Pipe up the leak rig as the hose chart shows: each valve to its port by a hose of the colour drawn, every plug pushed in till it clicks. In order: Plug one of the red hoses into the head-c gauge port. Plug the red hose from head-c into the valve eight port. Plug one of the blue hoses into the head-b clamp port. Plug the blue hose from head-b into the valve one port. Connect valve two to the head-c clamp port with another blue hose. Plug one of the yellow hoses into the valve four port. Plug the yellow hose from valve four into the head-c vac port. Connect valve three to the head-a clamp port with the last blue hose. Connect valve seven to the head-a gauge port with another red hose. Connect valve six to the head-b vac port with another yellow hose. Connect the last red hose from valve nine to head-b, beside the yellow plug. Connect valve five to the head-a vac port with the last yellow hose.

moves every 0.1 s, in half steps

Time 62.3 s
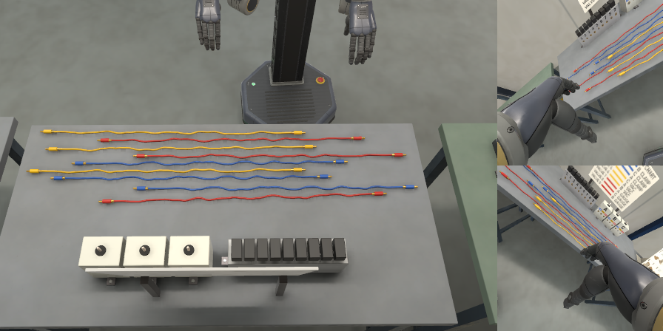C562 R477752508500600500506500400096t515488623i521606624m504606625r487607622l472604602e500765563 L581741481500600500494500600096t515512623i521394624m504394625r487393622l472396602e595754546

R501498503 L501498503
B502498500
B506494499
B513487499
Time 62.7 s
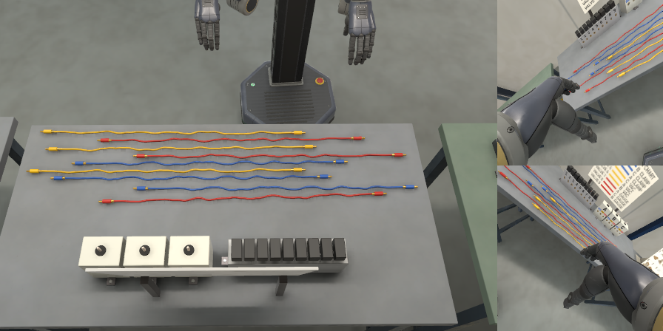C562 R476752507500600500506500400096t515488623i521606624m504606625r487607622l472604602e499765562 L580740480500600500494500600096t515512623i521394624m504394625r487393622l472396602e594754544

B519480498
L495502496 B526474497
B531469496
B536465496
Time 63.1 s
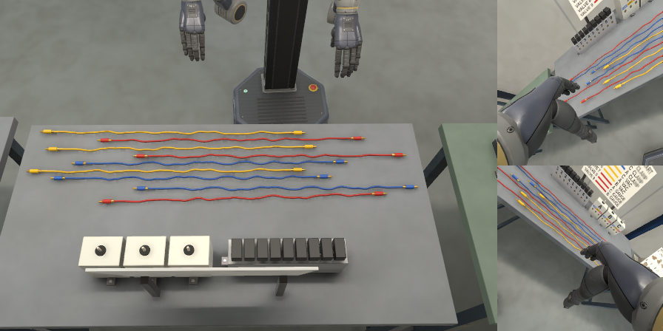C562 R463752494500600500505500400096t515488623i521606624m504606625r487607622l472604602e488765551 L567741467500600500495500600096t515512623i521394624m504394625r487393622l472396602e584754533

B539460496
B543457496
B546454495
B548452495
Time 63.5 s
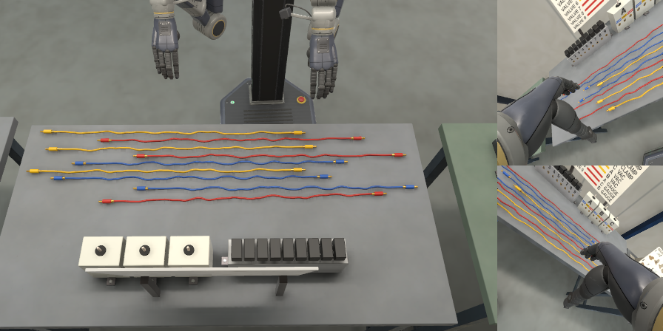C562 R444752475500600500504500400096t515488623i521606624m504606625r487607622l472604602e470765533 L547741447500600500496500600096t515512623i521394624m504394625r487393622l472396602e566754513

B549451495
B549451495
B548451495
B546453495
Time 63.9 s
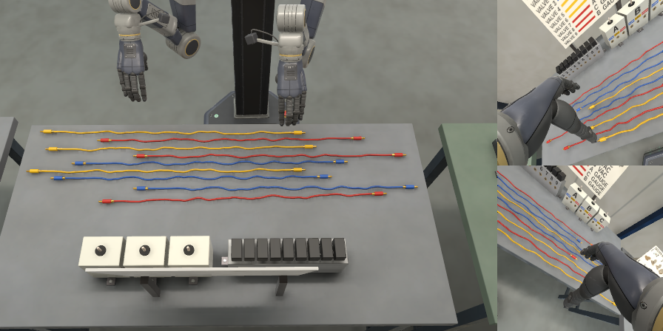C562 R421753454500600500502500400096t515488623i521606624m504606625r487607622l472604602e449765511 L524741424500600500498500600096t515512623i521394624m504394625r487393622l472396602e544754491

B544456495
B541459495
B537463496
B532468497
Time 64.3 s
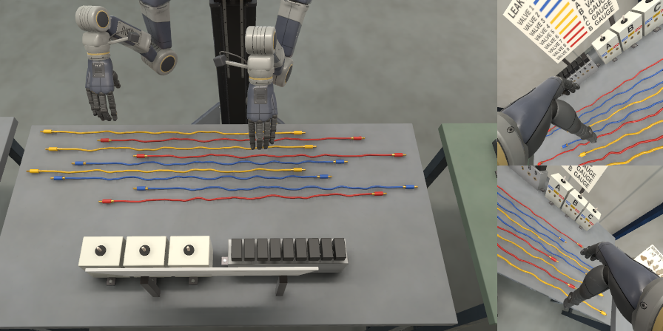C562 R403753438500600500501500400096t515488623i521606624m504606625r487607622l472604602e431765494 L506741406500600500499500600096t515512623i521394624m504394625r487393622l472396602e525754472

B526473497
B521479497
B515485498
B508491499
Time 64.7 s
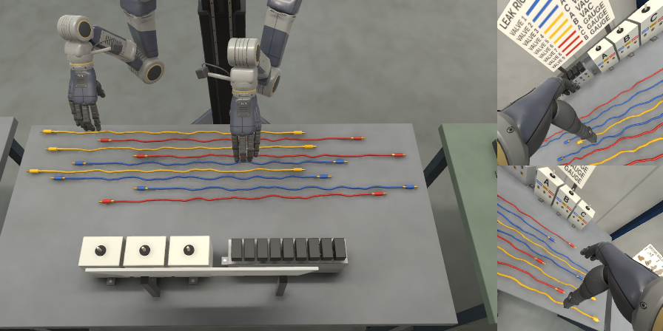C562 R395753431500600500500500400096t515488623i521606624m504606625r487607622l472604602e421765485 L497741398500600500500500600096t515512623i521394624m504394625r487393622l472396602e516754462

hold
hold
hold
hold
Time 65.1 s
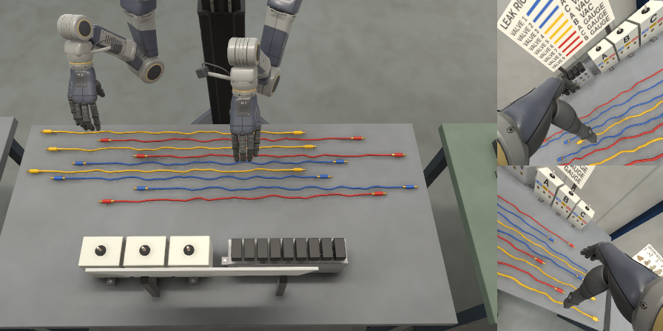C562 R394752431500600500500500400096t515488623i521606624m504606625r487607622l472604602e420765484 L497741398500600500500500600096t515512623i521394624m504394625r487393622l472396602e515754461

hold
hold
hold
hold
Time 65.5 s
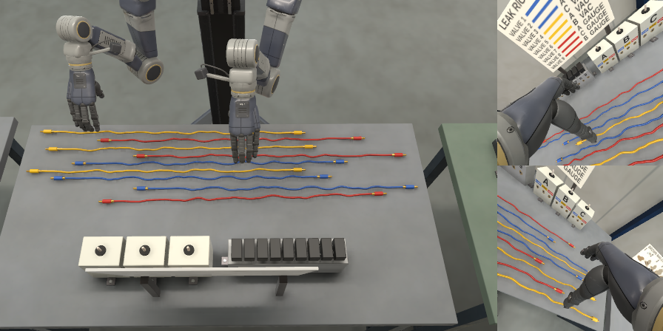C562 R394752430500600500500500400096t515488623i521606624m504606625r487607622l472604602e420765484 L496741398500600500500500600096t515512623i521394624m504394625r487393622l472396602e515754461

hold
R501506503e500508500 L501506503e500508500
R502522501e500522500 L502522501e500522500
R502538501e501536503 L502538501e502538501
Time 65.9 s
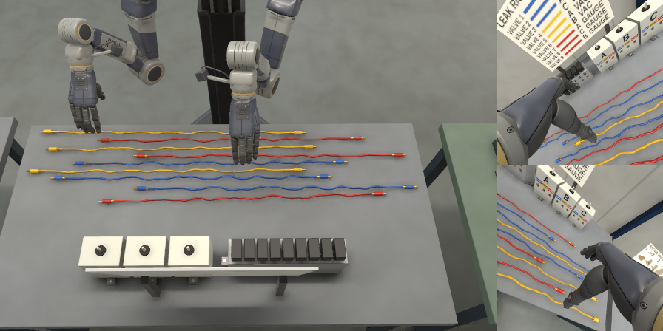C562 R394756430500600500500500400096t515488623i521606624m504606625r487607622l472604602e420767485 L496744398500600500500500600096t515512623i521394624m504394625r487393622l472396602e515756461

R501548503e504544506 L501548503e503546505
R501550503e506544506 L501550503e502548507
R501542503e501542503 L501544503e501544503
R501532503e494538494 L501534503e499538496
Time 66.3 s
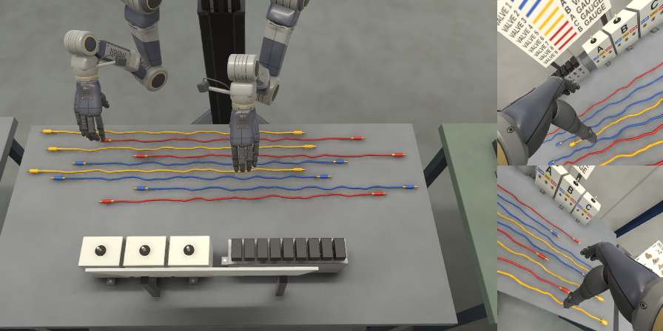C562 R394766430500600500500500400096t515488623i521606624m504606625r487607622l472604602e421776486 L496755398500600500500500600096t515512623i521394624m504394625r487393622l472396602e515766462

R501518503e490530486 L501518503e495526490
hold
hold
hold
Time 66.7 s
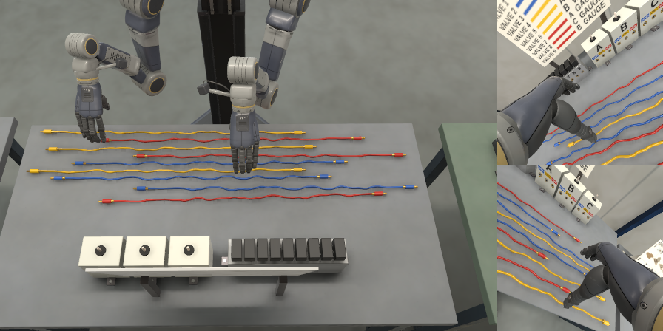C562 R394768430500600500500500400096t515488623i521606624m504606625r487607622l472604602e420780484 L496756398500600500500500600096t515512623i521394624m504394625r487393622l472396602e514769461

hold
hold
R502500501 L502500501m500502500
Li498500500m500519499r500511501l500502501
Li496500500m500544485r500542494l502524507
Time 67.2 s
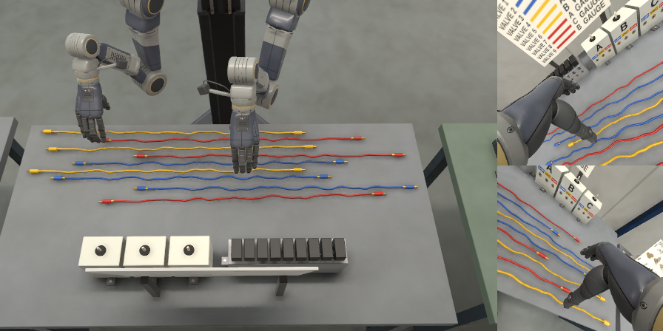C562 R394768430500600500500500400096t515488623i521606624m504606625r487607622l472604602e420780484 L496756398500600500500500600096t515512623i521394624m504395625r487393622l472396602e514769461

Li495500500m501555462r502563467l506554496
Lm502541456r503551448l507561468
Li498500500m502518469l505539455
Lm501504487l501511465
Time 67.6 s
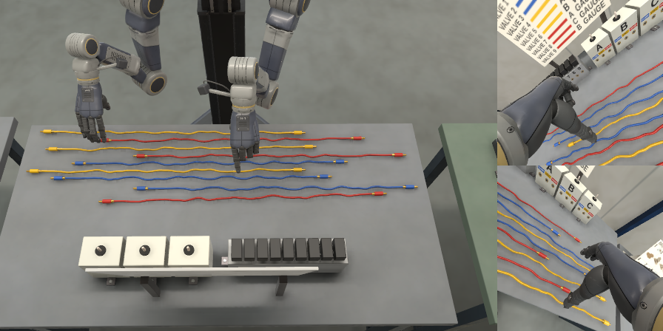C562 R394768430500600500500500400096t515488623i521606624m504606625r487607622l472604602e420780484 L496756398500600500500500600071t515512623i516396624m506456581r490460575l479462577e514769461

Lm500501494l500499484
Lm500500495r500499495l500499494
Rm500498500 Ll501500497
Ri498500500m500481499r500489501l500498501
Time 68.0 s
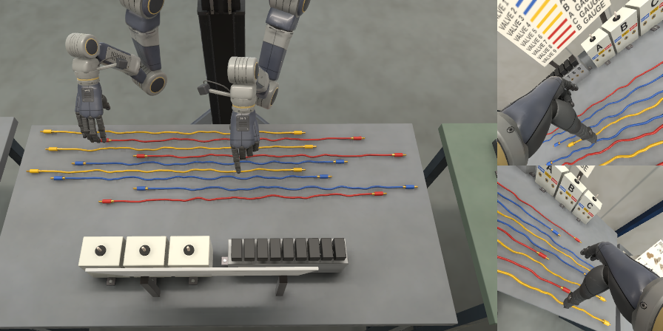C562 R394768430500600500500500400096t515488623i521606624m504606625r487607622l472604602e420780484 L496756398500600500500500600072t515512623i516395624m506456575r490460568l478461561e514769461

Ri496500500m500456485r500458494l502476507 Lr500500499
Ri495500500m502445462r502437467l506446496
Rm502459456r503449447l507439468
Ri498500500m502482469r502476457l505461455
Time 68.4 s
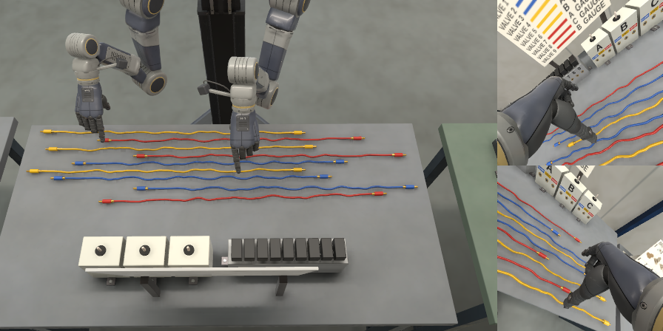C562 R394768430500600500500500400073t515488623i516605624m505548591r489543591l477550598e420780484 L496756398500600500500500600072t515512623i516394624m506456574r490460566l479461560e514769461

Rl501489465
Rm500499494r500500496l500501484
Rt500501500i500499500m500500495r500501495 Lt500499500i500501500
R501500498t500509501i500491501l501500497 L508502501t500491502i500509502
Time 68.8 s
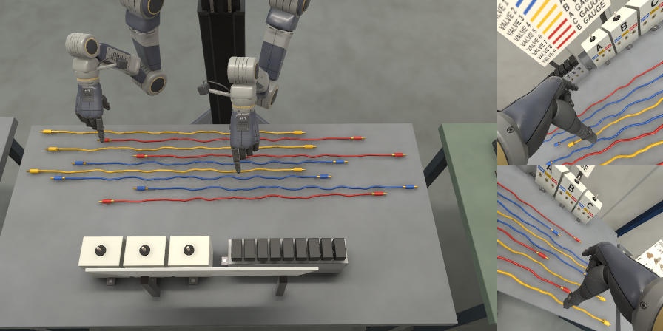C562 R394768430500600500500500400071t515488623i516605624m506543576r490540570l478539562e420780484 L496756398500600500500500600071t515512623i516395624m506456574r490460566l479461560e514769461

R503502491t500513501i500489501 L519504500t500488501i500512501
R505504478499500504500t500515501i500485501 L539508496500500494500t500485501i500515501
R506508464499500508500t500513500i500486500 L559516492499500485500t500489500i500512500
R508510452499500515500t500513500i500487500 L579522491499498477500t500489500i500512500
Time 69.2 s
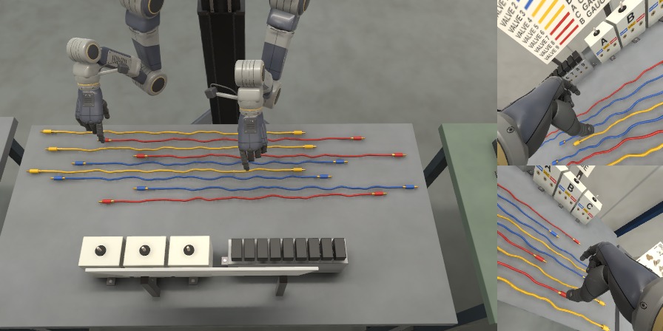C562 R394769425497600500500500400046t515504624i516588625m506544574r490540567l479539560e420780484 L504758397506600500500500600047t515496625i516412625m506456574r490460566l479461560e518771462

R509512448497498520500t500514500i500488500 L590524488499498470500t500488500i500512500
R510512451496498524500t500513500i500488500 L593526487499498466500t500488500i500512500
R509512454496500524500t500510500i500488500 L590526488497498463500t500490500i500512500
R508510458496500524500t500509500i500488500 L586526489497498463500t500491500i500512500
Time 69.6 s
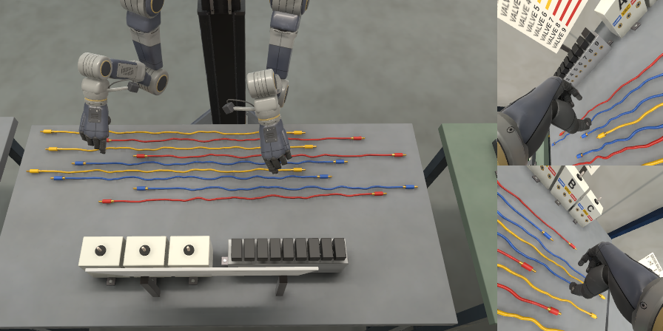C562 R395772414481598499501499400023t515520624i516573625m506544574r490540567l479539560e422780484 L525764393530596500498501600027t515483625i516426626m506456574r490460566l479461560e525774465

R507512460499498523500t500508500i500490500 L584524488497500463500t500491500i500511500
R509512461499498523500t500509500i499495500 L584526488497500463500t500490500i500505500
R509512461496500524500t500503500i500497500 L586526489497498463500t500497499i500505499l500500499
R508512463496500524500t500504500 L590528488497498463500t501485496i502517495m500500498r500500498l500500498
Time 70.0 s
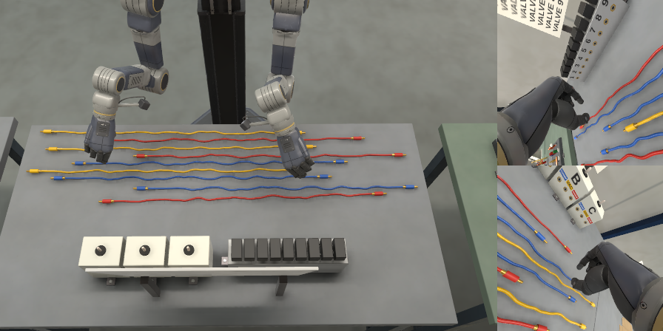C562 R396775405464593498502498400010t515529625i515564626m506543574r490540567l479539560e423780484 L544769390554584499498502600012t515473625i516436625m506456574r490460566l479461560e530777472

R506514464496498524500t500505498i501493498r500500499l500500499 L595528487497498463500t500498499i500502499m500500501r500500499l500500499
R506514462496498524500t500500499i500499500 L597530486499498470500t501488497i501509497m500500499r500500498l500500499
R506516462498500525500t499500500 L599532487499500478500t499503502i498491503m500500501r500500501l500500501
R506518462499500523500t500499501i499503501 L599532487498500487500t500497500i500502500m500500499r499500500l500499500
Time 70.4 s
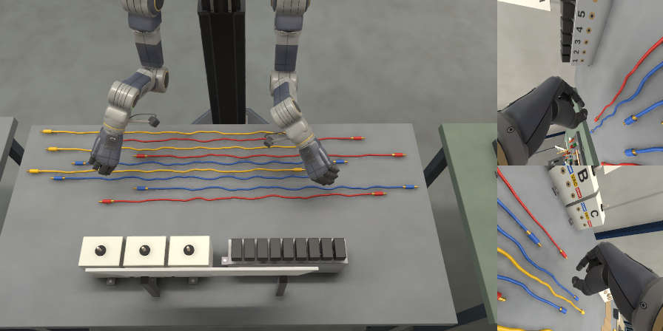C562 R397778396448585496503497400007t515530624i516561625m506543574r490540566l479539559e424780484 L566775387572570499498503600000t516464622i516445623m506456573r490460565l479461559e534779478

R506520462497498522500 L600530485t501490497i502509497m500500497r500499498l500499498
R507522460496498524500 L602532485t499503501i499495501m500500501r500500501l500500501
R506526458498500525500 L601532487t499506502
R506526458497498520500 L593530487m500500502r500500502l500500501
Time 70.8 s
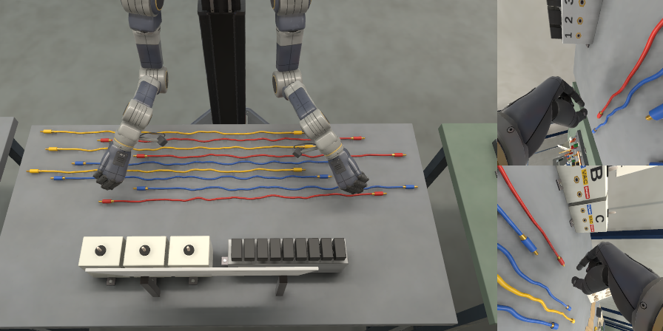C562 R397783387434575495504497400007t515531624i515562625m506544574r490540566l479539559e424780483 L588783383573568500497503600002t515466624i516441625m506456574r490460566l479461559e537779478

R505528460498498518500 L582528487t500504501l501500500
R504524470497498514500 L561522493i500499500
R502516482 L539512496
R501508492 L520506498
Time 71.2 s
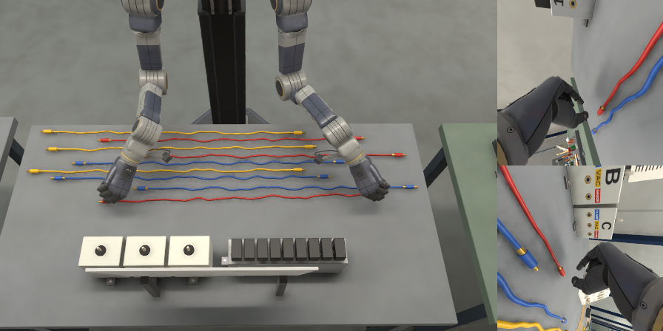C562 R398787380427568494505496400007t515531624i515562625m506544574r490540566l479539559e424780480 L601788381573568499497504600007t515469624i515437625m506456574r490459566l479461559e540778475

hold
L499498502
hold
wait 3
R499498504 L499496504
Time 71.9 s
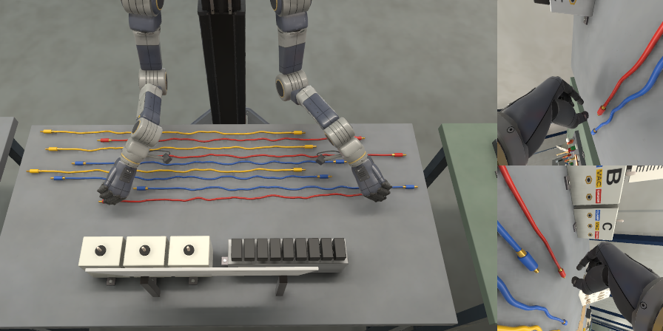C562 R398788379427568493506496400007t515531624i515562625m506544574r490540566l479539559e424780480 L603788381573568499498504600008t515469625i515437625m506456574r490459566l479461559e540778475

hold
hold
hold
R497506501500502500500 L498508506
R497516501 L497516509
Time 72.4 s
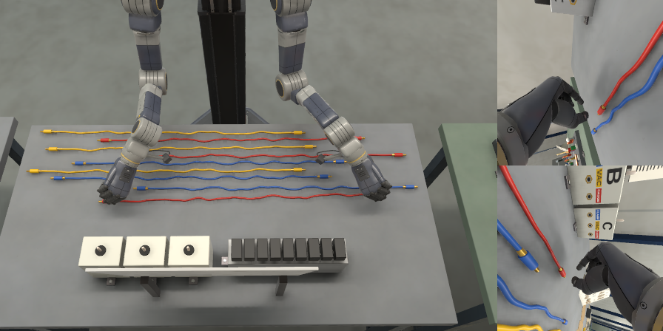C562 R398788379427568494505496400007t515531624i515562625m506544574r490540566l479539559e424780480 L603788381573568499498504600008t515469625i515437625m506456574r490459566l479461559e540778476

R496528501 L496526513
R495536503 L496534513500502500500
R496534501 L496536511
R497530501500502500500 L500530506
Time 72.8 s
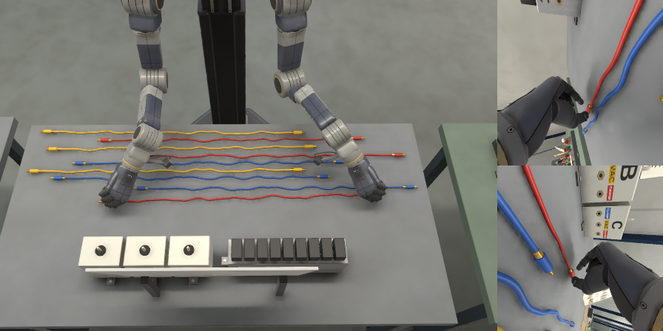C562 R397795379427568494505496400007t515531624i515562625m506544574r490540566l479539559e424780482 L602795384573568499498504600008t515469625i515437625m506456574r490459566l479461559e538779480

R499522502 L501522503
R501512503 L499514502
R499506502
hold
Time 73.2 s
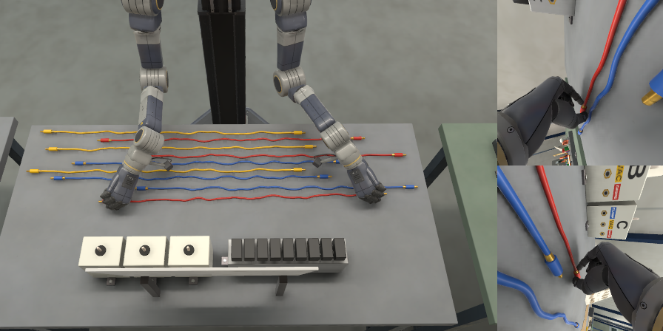C562 R397798379427568494504496400007t513531624i515563625m506544574r490540566l479539559e424780483 L602798384573568498499504600007t513469624i515437625m506456574r490459566l479461559e538780481

Lt503500500
hold
Rt502504500i500496500 Lt503495500i500504500
Rt502505500i501495500 Lt502495500
Ri501494500 Li501505500
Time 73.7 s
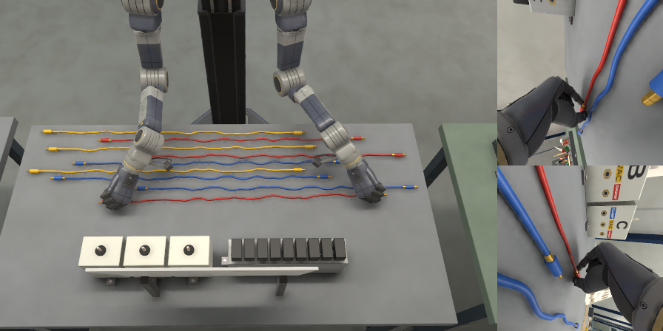C562 R397798379427568494504496400003t514534624i515561626m506544574r490540566l479539559e424780483 L602798384573568498499504600004t513466624i515438626m506456574r490459566l479461559e538780480

R499496504t502505500i501493500 L499496502t502494500i501507500
R499488504t501500500i501492499 L501488504
R499488502t501505499i501493498 L501486503t501498499i500505498
R499490502t501510497i502491496m500500497r500500497l500500498 Lt501493497i501508496m500500498r500500498l500500499
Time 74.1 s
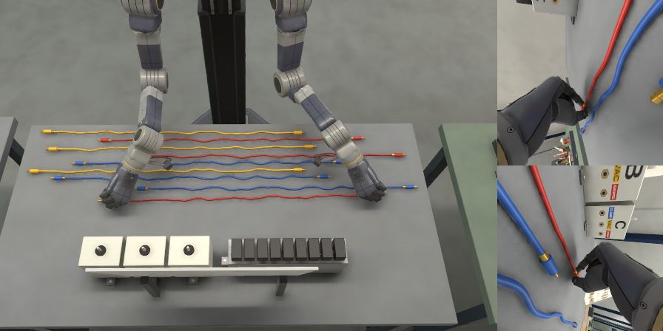C562 R397796379427568495504496400002t515533625i516557626m506544574r490540566l479539559e424780482 L602796384573568498499504600002t515466625i516442626m506456574r490459566l479461559e538780480

Rt501510497i501495497l501500497 Lt501492497m500500497r500500497l500500497
Rt501511497i501492498m500500497r500500497 Lt501491497i501507498m500500497
Rm500500497r500500497l501501497 Lm500500497r500500497l500500497
R499496502499500504500t500509498m500500497r500500497 L497494501499500496500t500492498m500500497r500500497
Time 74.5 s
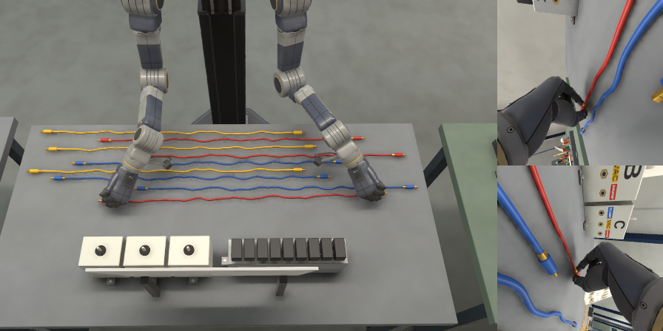C562 R397796379427568495504496400001t515535624i516558626m506544570r490540562l479539556e424780482 L602796384573568498498504600001t515464624i516441626m506456571r490460563l479461556e538780480

R497490501499500508500 L495490503499500491500m500500497l500499498
R491486503499500510500m500500497r500501498l500501498 L487486502501500490500m500500497r500500497l501499498
R478484503499500508500 L476484503501500492500
R444488503 L442486502m500500497r500499498l500499498
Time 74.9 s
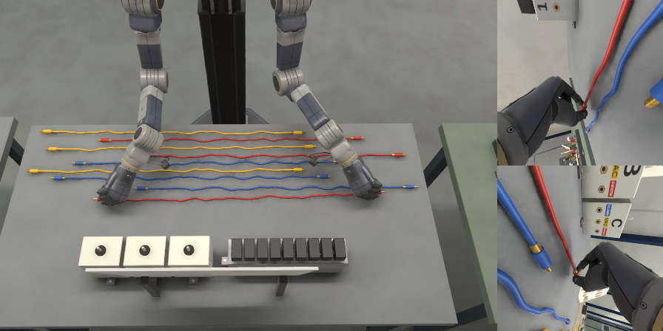C562 R394793379423563494504496400001t514535625i516558627m506544567r490540559l479541553e424780483 L598793384577563499499504600001t514465624i516441626m506456567r490460559l479460554e537780481

R411492500499500502500i502491497m500501498r500501499l500501499 L411492500499500497500
R399496500 L399496500501504498500
R402498497500496500500t501511497i502489496m500501498r500501498 L402496497501508498500t501491497i502509497m500500498r499499498
R412496485499494502500t501509497i501491497m500500498l500500499 L409498482500516500500t501489496i502511496l500499499
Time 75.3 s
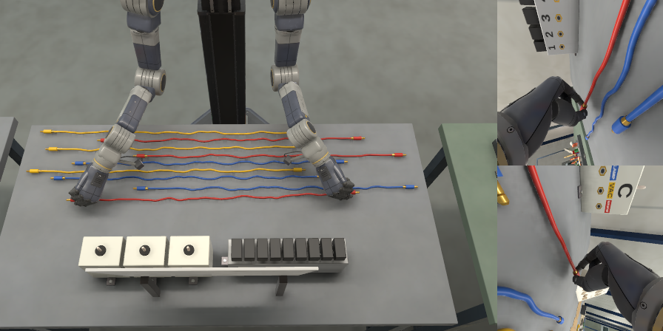C562 R372793378422563493506496400001t514535625i517557626m506545565r490541558l478542552e421780482 L577792383578562495504504600001t514464624i516442626m507456564r490458558l478459552e535781486

R424494475499492502500t501510497i501490497r500501499 L412496466500524500500t500491497i501509497m500499498
R440494472499490502500t501512496i501489496r499501499 L418496462501532498500t500493498i501507498r500499499l500500499
R452494473499488502500t502513496i502487496l500500499 L427494467501536498500m500500501
R466492476499488504500t502515495i502485495m500500499r500501499 L437492475499538497500l500501500
